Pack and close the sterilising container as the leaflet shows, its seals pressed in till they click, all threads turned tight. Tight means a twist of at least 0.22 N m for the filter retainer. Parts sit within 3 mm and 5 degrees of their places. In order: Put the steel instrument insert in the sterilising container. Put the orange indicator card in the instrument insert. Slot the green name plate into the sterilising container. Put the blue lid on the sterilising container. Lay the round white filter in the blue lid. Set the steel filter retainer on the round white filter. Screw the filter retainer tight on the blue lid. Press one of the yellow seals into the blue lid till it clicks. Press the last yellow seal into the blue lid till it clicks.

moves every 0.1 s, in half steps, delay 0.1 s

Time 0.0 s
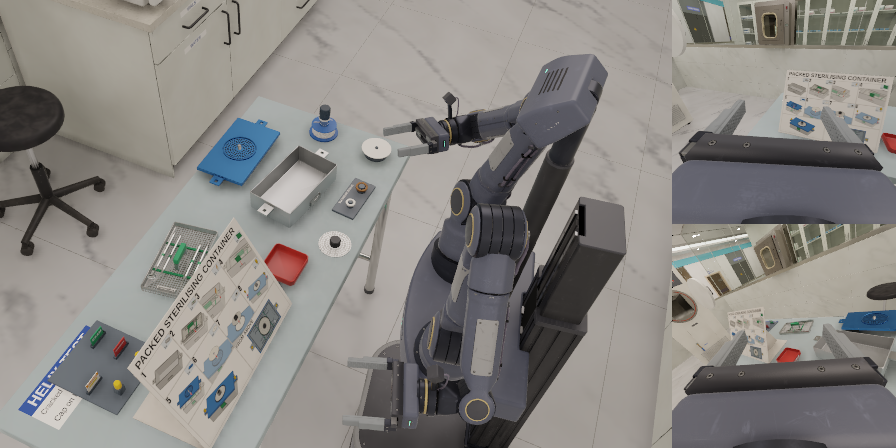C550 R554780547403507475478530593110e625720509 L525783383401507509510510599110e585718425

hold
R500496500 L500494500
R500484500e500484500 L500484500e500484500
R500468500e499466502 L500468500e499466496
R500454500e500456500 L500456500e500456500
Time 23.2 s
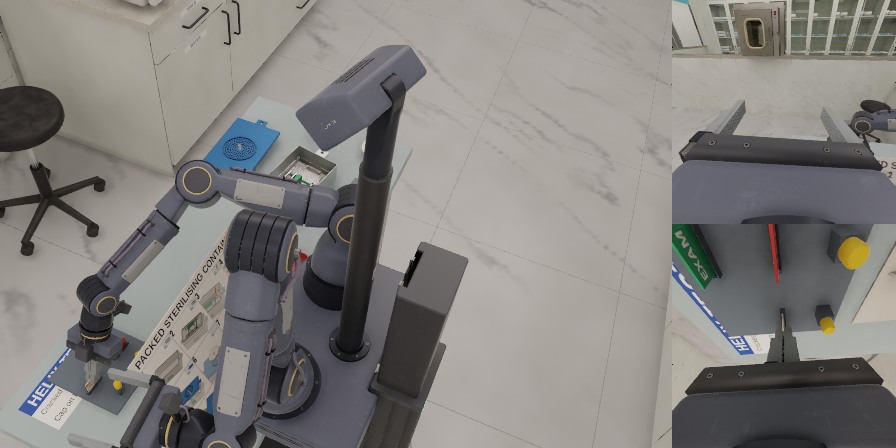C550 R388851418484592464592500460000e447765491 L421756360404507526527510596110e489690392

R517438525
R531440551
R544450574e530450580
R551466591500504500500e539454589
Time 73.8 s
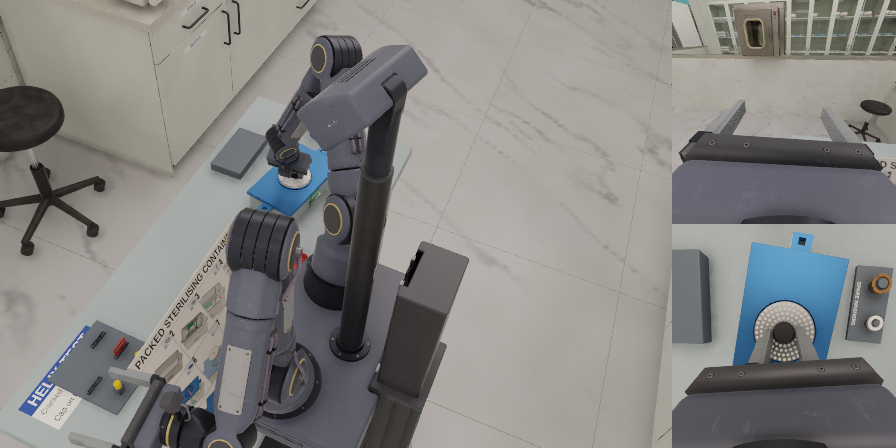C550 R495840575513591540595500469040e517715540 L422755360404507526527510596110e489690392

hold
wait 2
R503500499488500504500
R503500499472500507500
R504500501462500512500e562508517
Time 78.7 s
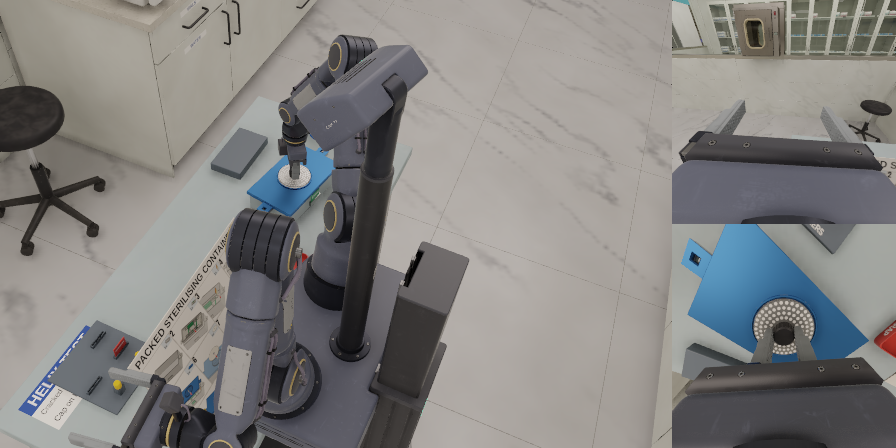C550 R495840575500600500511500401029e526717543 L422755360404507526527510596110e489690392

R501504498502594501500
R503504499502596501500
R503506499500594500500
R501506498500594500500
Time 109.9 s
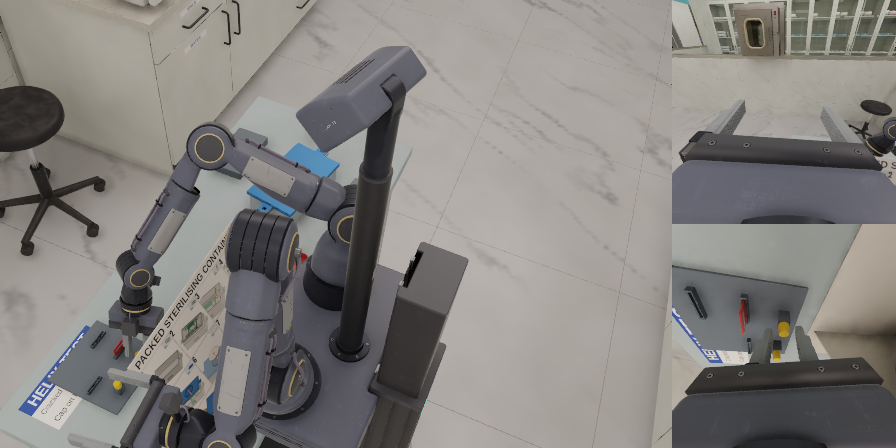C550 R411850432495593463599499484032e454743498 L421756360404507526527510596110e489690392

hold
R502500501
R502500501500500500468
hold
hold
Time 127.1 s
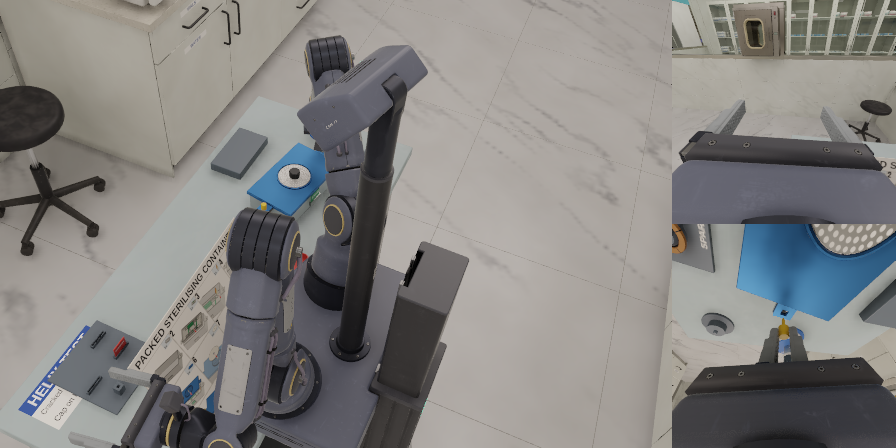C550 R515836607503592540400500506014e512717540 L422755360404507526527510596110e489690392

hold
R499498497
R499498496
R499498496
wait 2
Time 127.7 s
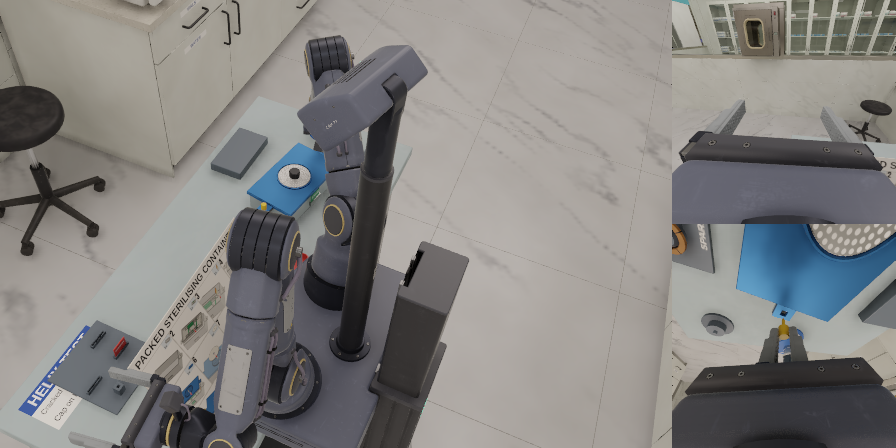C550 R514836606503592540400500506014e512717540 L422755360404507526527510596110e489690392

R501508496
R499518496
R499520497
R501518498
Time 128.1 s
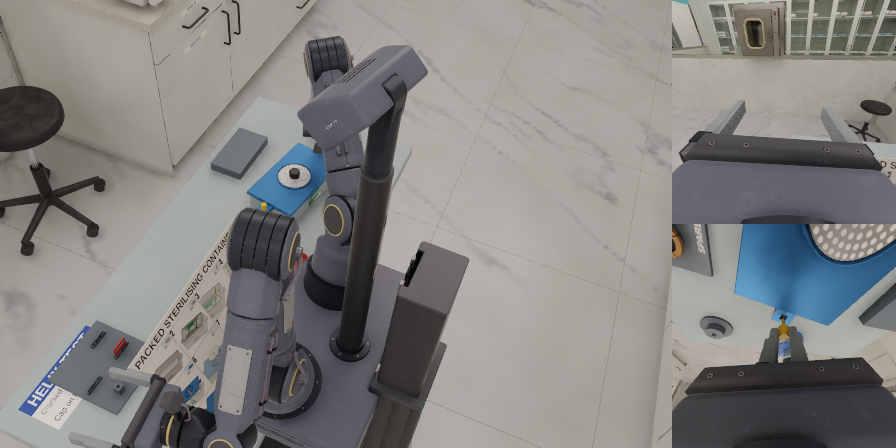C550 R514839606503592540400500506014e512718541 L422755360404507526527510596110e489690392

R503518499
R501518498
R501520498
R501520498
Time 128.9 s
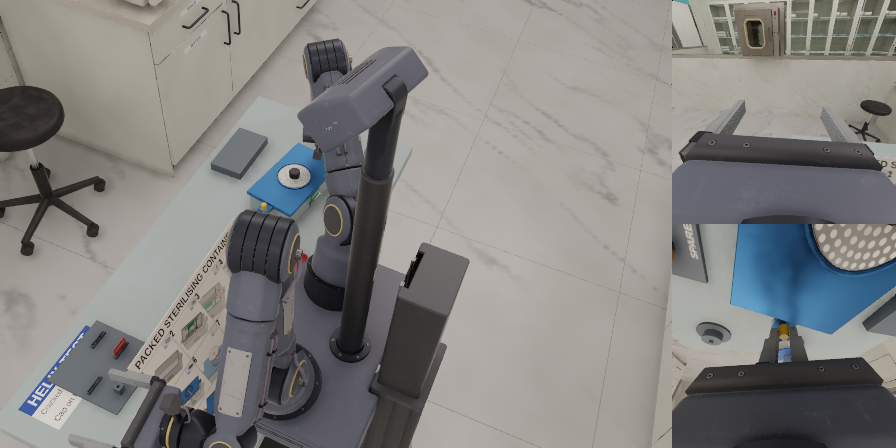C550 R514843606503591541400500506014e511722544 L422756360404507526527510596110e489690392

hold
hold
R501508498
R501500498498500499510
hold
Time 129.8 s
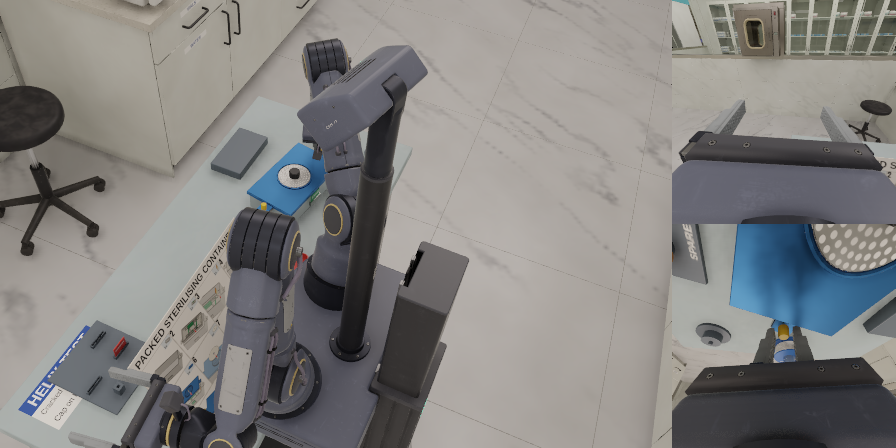C550 R514844606503592540400501506024e511722544 L422755360404507526527510596110e489690392

R501482492
R499464483500500500536
R492440474499500502500
R485422470501498504500
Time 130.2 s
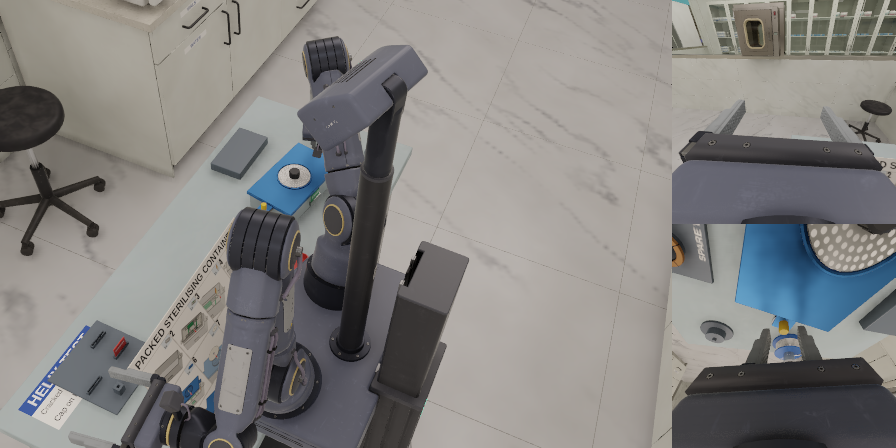C550 R514839604503592540400501506046e511719541 L422755361404507526527510596110e489690392

R479414468500498506500
R474416470500500506500
R478436478501500504500
R486460487499500504500
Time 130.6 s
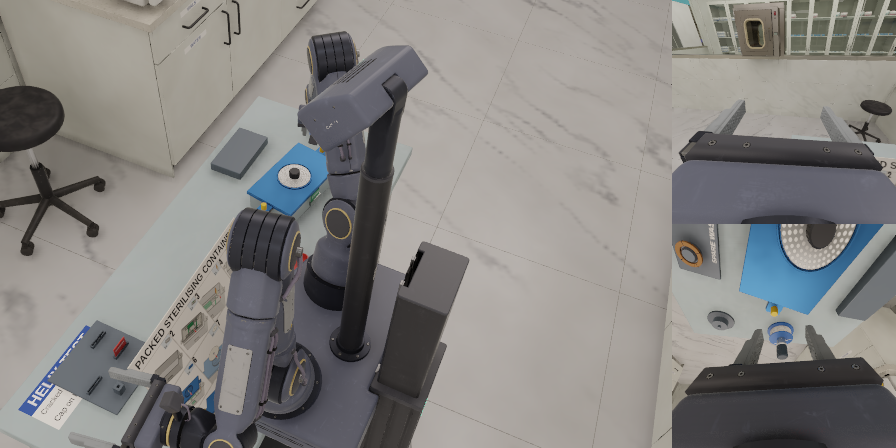C550 R509821598498591540400496505060e514706528 L422755360404507526527510596110e489690392

R494480494
hold
hold
hold
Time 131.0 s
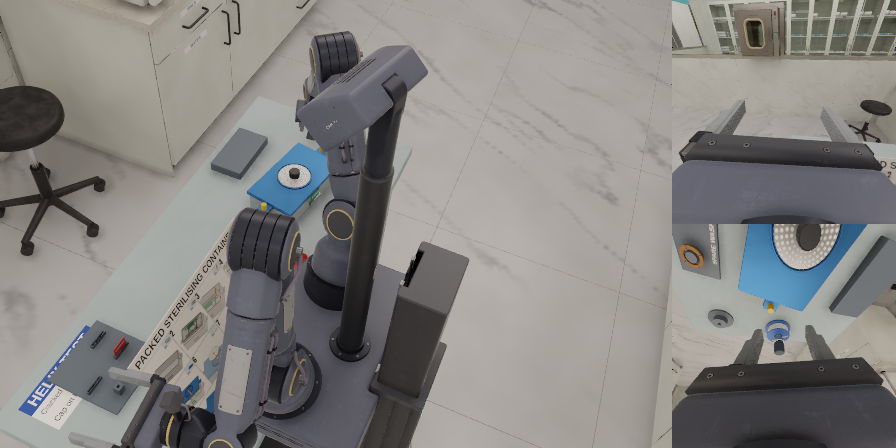C550 R508818596497592540400495505060e515703524 L422755360404507526527510596110e489690392

R501498498
hold
hold
hold
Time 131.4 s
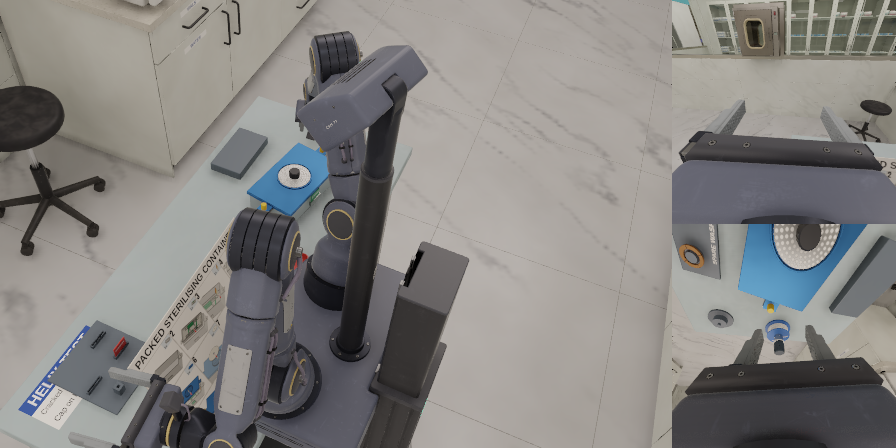C550 R508817596497592540400495505060e515703524 L422755360404507526527510596110e489690392

hold
hold
hold
hold
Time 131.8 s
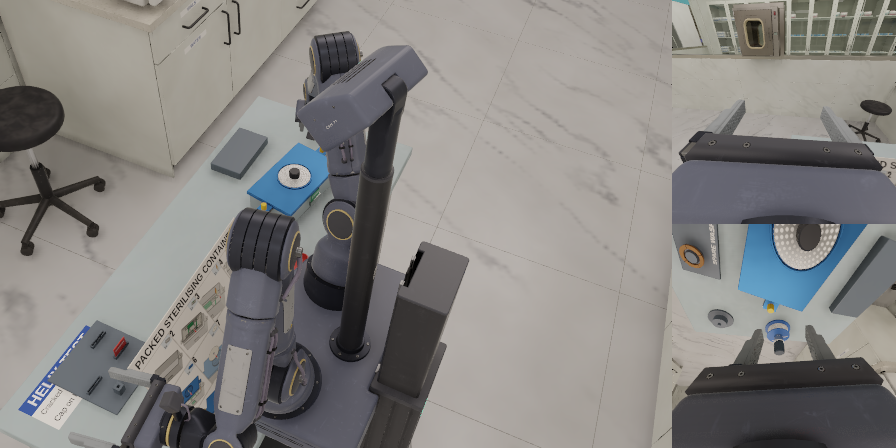C550 R508817596497592540400495505060e515703524 L422755360404507526527510596110e489690392

done
